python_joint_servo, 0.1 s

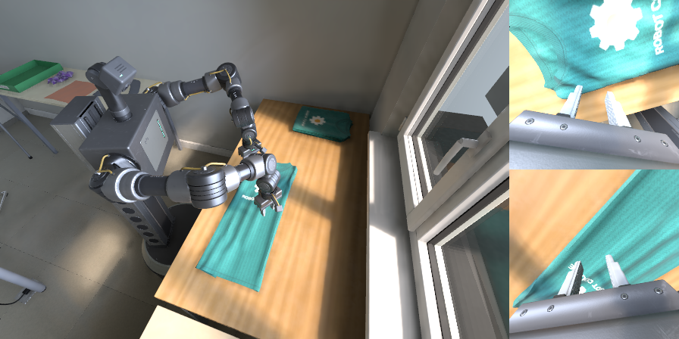R joints 108 19 -124 82 -64 21 25, 600 -212 98, 0 0 -100, -79 -61 0, 43. L joints 105 8 -112 93 -70 13 122, 526 76 98, 0 1 -100, -80 -60 -1, 42. Torso joints 640. Base. Camera 569 -744 963, -2 66 -75, 100 -1 -3
right.servo_j([1.884, 0.327, -2.164, 1.431, -1.123, 0.364, 0.437])
right.gripper.move(0.043)
left.servo_j([1.832, 0.142, -1.949, 1.631, -1.224, 0.235, 2.127])
left.gripper.move(0.042)
torso.move(0.640)
base.move(0.000, 0.000, 0.000)

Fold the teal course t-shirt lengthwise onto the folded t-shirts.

right.servo_j([1.885, 0.300, -2.181, 1.410, -1.109, 0.371, 0.349])
right.gripper.move(0.047)
left.servo_j([1.823, 0.072, -1.924, 1.609, -1.229, 0.242, 2.274])
left.gripper.move(0.046)
